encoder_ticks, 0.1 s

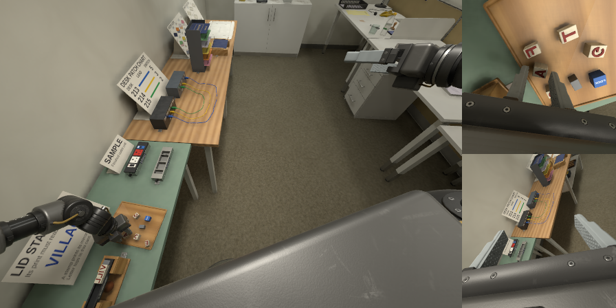R joints 58 118 -45 142 -25 -8 -40, 419 -453 640, 91 18 -36, 4 -93 -37, 110. L joints 59 42 -108 83 -48 -18 -28, 429 349 37, -1 0 -100, 40 -92 -1, 34. Torso joints 917. Camera 120 -24 844, 57 -19 -80, -32 -95 0
2709,3393,1532,3666,1767,1952,1592,110,2716,2520,815,2993,1500,1841,1731,34,917

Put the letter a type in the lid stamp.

2710,3393,1531,3666,1767,1952,1592,110,2707,2517,813,2983,1517,1839,1716,17,917
